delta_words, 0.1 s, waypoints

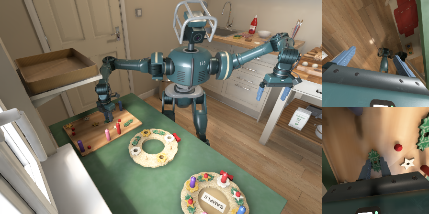R -325 688 847, -1 100 0, 84 1 -53, 25. L 536 469 732, 0 100 0, -100 0 -1, 110. Base. Camera 705, 0 58 82, 100 1 0

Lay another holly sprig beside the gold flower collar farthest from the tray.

R up 10 close 9 B500500500
